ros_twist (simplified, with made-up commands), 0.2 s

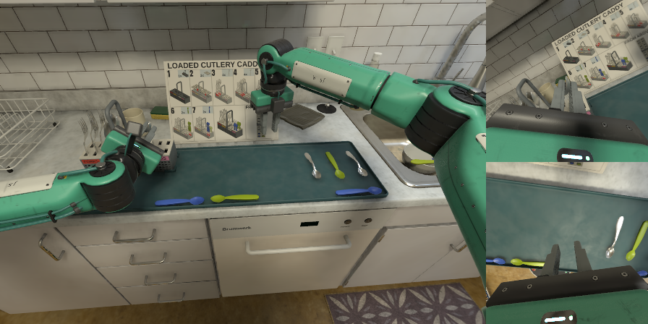R 721 -118 1065, 1 0 -100, 30 -95 0, 26. L 635 206 1131, 100 -6 -7, -9 -78 -61, 9. Base. Head -3 41. Camera 140 -4 1446, 75 -4 -66, -6 -100 0

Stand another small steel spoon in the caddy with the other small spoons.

right_twist: {linear: {x: -0.002, y: -0.252, z: -0.125}, angular: {x: 0.00, y: 0.00, z: -0.45}}
right_gripper: {position: 0.026}
left_twist: {linear: {x: 0.099, y: 0.138, z: 0.023}, angular: {x: -0.84, y: 0.31, z: 0.47}}
left_gripper: {position: 0.000}
cmd_vel: {linear: {x: 0.000, y: 0.000}, angular: {z: 0.00}}
head: {pan: 0.00, tilt: 0.00}
